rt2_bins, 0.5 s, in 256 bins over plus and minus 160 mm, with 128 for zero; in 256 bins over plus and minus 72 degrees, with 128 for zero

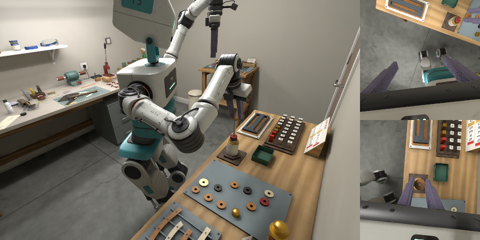R 456 -94 220, 19 33 -93, 86 -51 0, 29. L 337 160 439, 0 0 -100, 0 -100 0, 128. Base. Camera 389 -832 604, -22 85 -49, 97 22 -5

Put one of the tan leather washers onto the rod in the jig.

0 128 128 102 128 128 128 216 128 128 128 128 128 128 0 128 128 128
